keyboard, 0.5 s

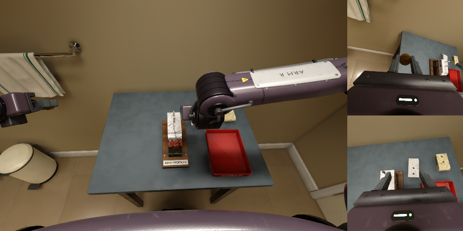R 77 459 371, -3 73 68, 100 0 5, 78. L -376 349 300, 15 71 69, 96 -27 6, 29. Base. Head -2 53. Camera 635, 0 80 60, 100 0 0

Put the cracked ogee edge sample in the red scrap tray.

R> a66 r6 s34 L> a1 x29
